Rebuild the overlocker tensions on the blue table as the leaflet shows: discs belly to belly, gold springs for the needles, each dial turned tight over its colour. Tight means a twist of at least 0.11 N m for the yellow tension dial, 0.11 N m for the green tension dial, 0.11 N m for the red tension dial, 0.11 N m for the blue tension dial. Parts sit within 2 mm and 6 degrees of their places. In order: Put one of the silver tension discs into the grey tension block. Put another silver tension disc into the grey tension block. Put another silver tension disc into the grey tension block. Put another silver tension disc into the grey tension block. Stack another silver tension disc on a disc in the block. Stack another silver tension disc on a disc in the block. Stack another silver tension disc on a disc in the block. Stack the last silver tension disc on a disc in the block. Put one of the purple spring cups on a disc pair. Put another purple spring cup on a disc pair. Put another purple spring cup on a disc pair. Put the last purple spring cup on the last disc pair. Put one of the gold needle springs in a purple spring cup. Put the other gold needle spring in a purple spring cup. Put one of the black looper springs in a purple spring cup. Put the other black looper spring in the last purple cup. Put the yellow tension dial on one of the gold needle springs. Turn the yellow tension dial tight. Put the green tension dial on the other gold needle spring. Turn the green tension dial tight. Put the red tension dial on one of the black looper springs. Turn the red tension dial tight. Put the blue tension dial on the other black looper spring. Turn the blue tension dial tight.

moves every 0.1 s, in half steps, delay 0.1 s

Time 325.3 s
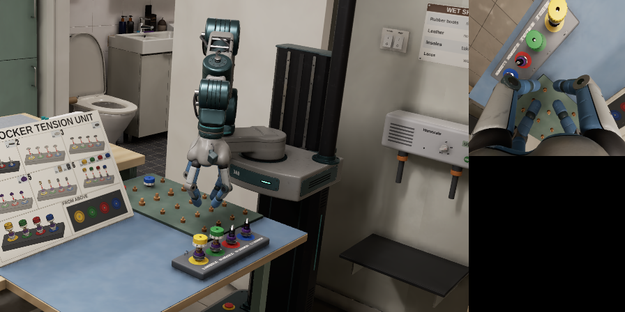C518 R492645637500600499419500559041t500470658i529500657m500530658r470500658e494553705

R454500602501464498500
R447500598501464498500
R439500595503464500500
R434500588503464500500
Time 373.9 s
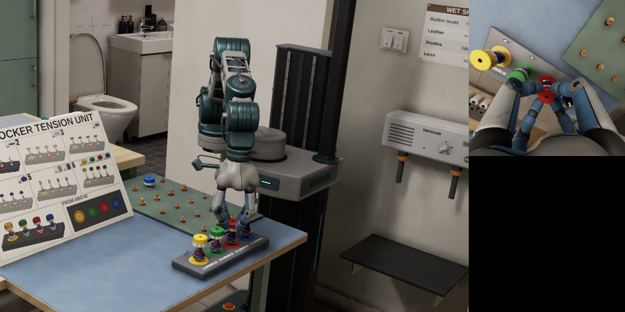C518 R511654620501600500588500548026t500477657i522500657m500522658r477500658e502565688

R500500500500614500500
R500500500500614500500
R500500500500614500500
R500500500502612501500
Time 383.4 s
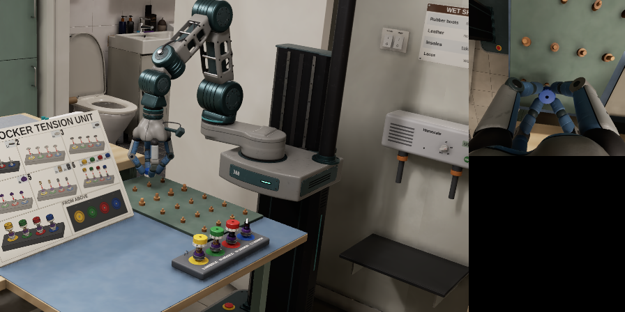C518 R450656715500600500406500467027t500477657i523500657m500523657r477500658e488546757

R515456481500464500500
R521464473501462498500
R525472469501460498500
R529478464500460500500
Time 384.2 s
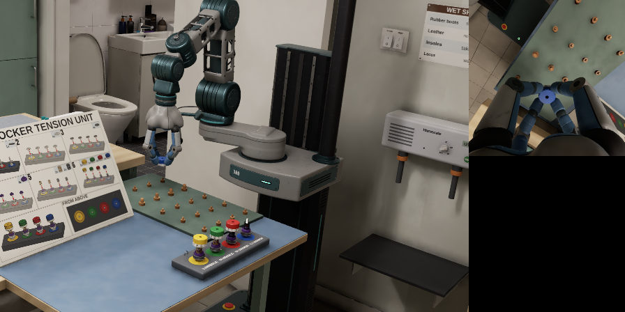C518 R461645702500600500437500422027t500477657i523500657m500523657r477500658e492545757

R532496459501460498500
R532498459501462498500
R532500459498462499500
R533500462498462499500
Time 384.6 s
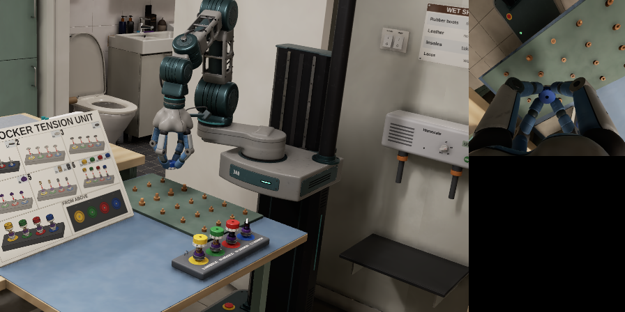C518 R468645694500600500462500408027t500477657i523500657m500523657r477500658e491545753

R533498462500462500500
R532500459500460500500
R532500459500460500500
R533500462500462500500
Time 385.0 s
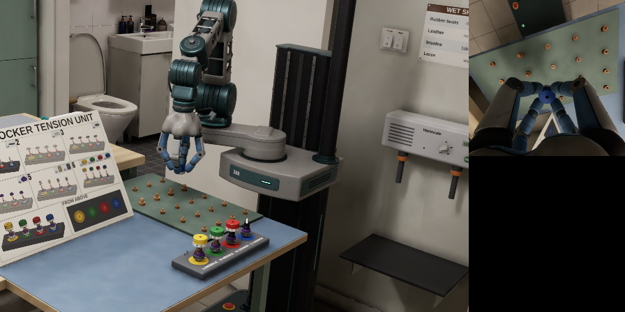C518 R475644686500600500490500401027t500477657i523500657m500523657r477500658e491545747

R533500462498462499500
R532500459498462499500
R531500461500462500500
R534500461500460500500
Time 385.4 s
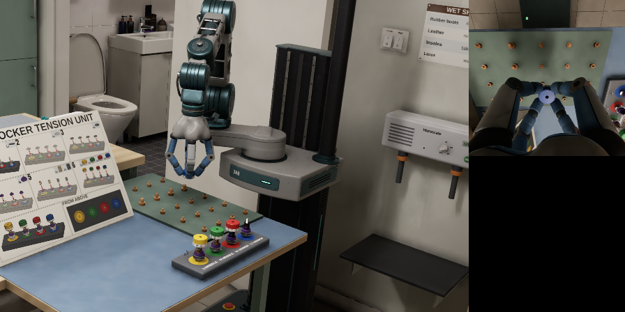C518 R482645678500600500517500402027t500477657i523500657m500523657r477500658e491546741

R532500464500464500500
R519500477500476500500
hold
hold
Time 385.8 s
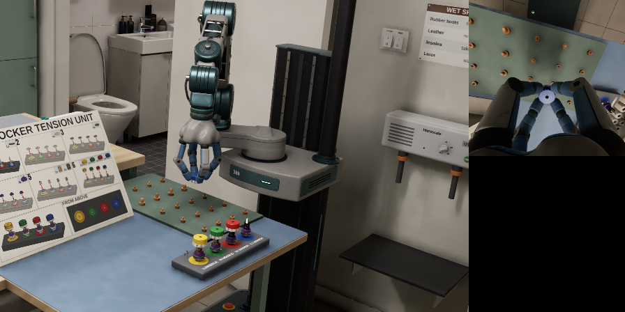C518 R486645672500600501535500406027t500477657i523500657m500523657r477500658e492546736

hold
hold
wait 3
R500502500
hold
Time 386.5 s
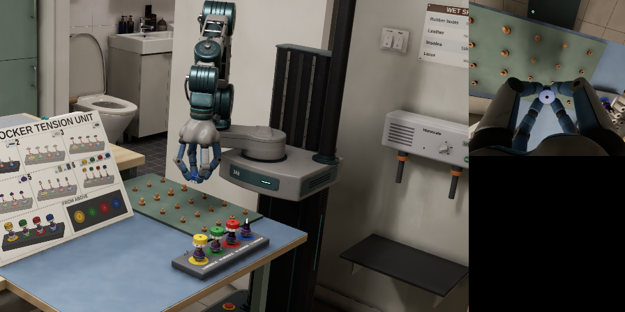C518 R486645673500600500535500406027t500477657i523500657m500523657r477500658e492546736

hold
hold
R514500486500484500500
R528500468500468500500i492500496r508500497
R534500461500462500500
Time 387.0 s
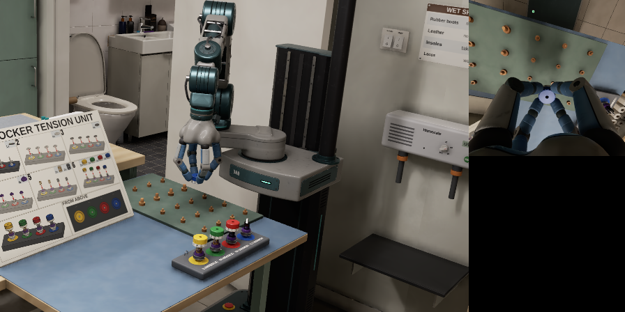C518 R488645671500600500541500409027t500477657i523500657m500523657r477500658e492547733

R532500459500462500500
R531498461500460500500
R532500459497460500500
R534500461497462500500
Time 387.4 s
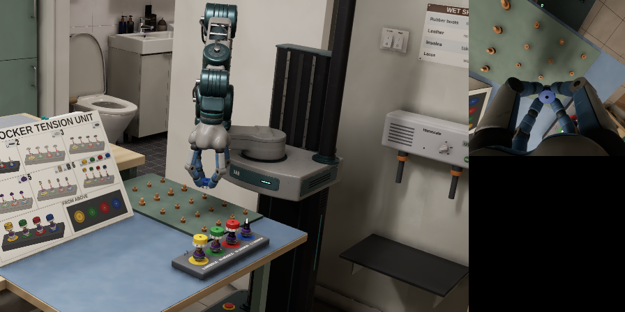C518 R495645662500600501565500424027t500477657i523500657m500523657r477500658e494548726

R533500462500462500500
R531500461500462500500
R532500459500460500500e509514469
R534498461500460500500
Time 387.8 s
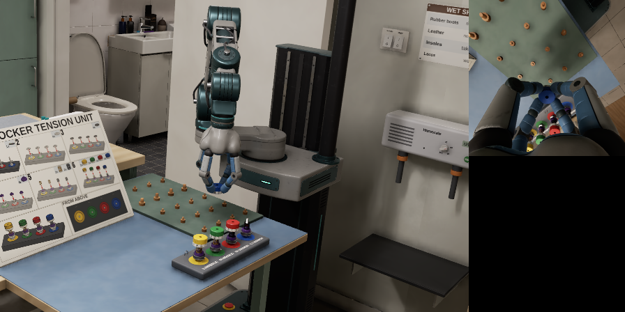C518 R502645654500600500584500446027t500477657i523500657m500523657r477500658e496550718

R533500462498462499500
R532502459498462499500
R531502461500462500500
R533500462499460502500
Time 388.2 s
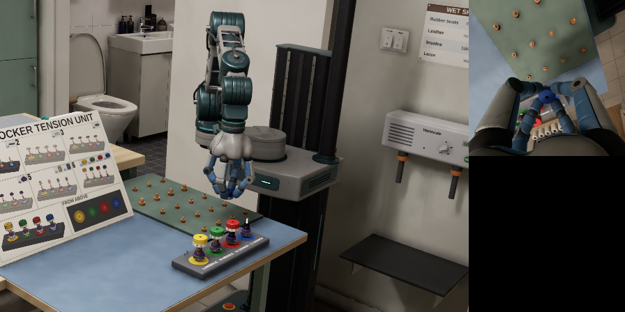C518 R509645646500600500596500471027t500477657i523500657m500523657r477500658e499552711

R532502459497460500500
R533504462500462500500
R531506461500462500500
R532510464500464500500
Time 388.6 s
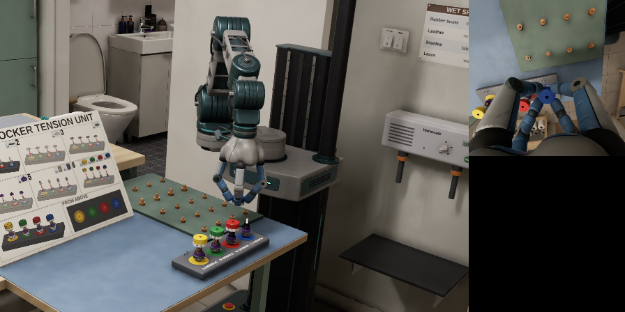C518 R515645638500600500600500500027t500477657i523500657m500523657r477500658e503554703

R528512468498468499500
R516514480498480499500
R507516491
R502512497499498502500
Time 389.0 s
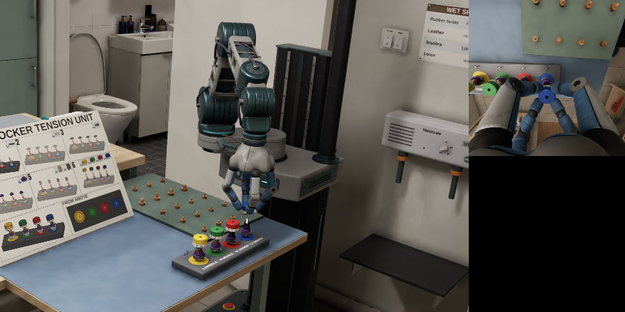C518 R520648633500600500598500519027t500477657i523500657m500523657r477500658e505557698

R501510498
hold
hold
hold
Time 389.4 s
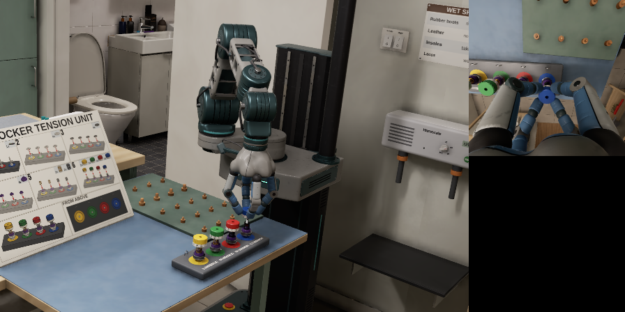C518 R520650632500600500598500519027t500477657i523500657m500523657r477500658e506557697

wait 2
R499502502
R499504502
R500506500
R500508500
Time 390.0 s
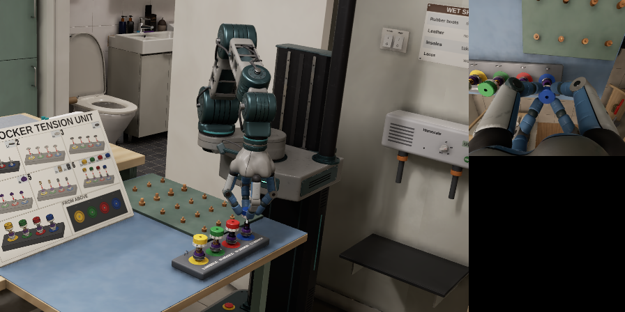C518 R520650632500600500598500519027t500477657i523500657m500523657r477500658e505557697

R500510500
R500508500
R500504500
hold
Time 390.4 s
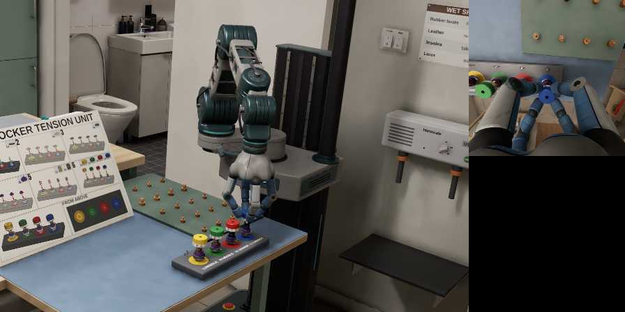C518 R520652632500600500598500519027t500477657i523500657m500523657r477500658e506558696

hold
R500504500
R500506500
hold
hold
